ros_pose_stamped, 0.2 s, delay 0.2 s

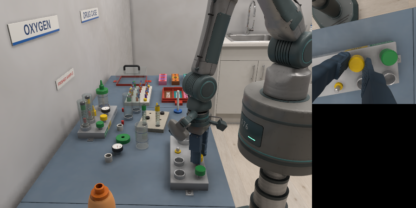R 438 129 59, -1 1 -100, 71 70 0, 30. Base. Camera 722 763 549, -22 -89 -40, -97 24 -2
pose: {position: {x: 0.4376, y: 0.1291, z: 0.0588}, orientation: {x: -0.385, y: -0.923, z: -0.004, w: 0.005}}
gripper: {position: 0.0303}
base: {forward: 0.0000, left: 0.0000, turn_left: 0.000}

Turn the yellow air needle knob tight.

pose: {position: {x: 0.4411, y: 0.1162, z: 0.0585}, orientation: {x: -0.752, y: -0.659, z: 0.000, w: 0.001}}
gripper: {position: 0.0273}
base: {forward: 0.0001, left: -0.0002, turn_left: 0.000}
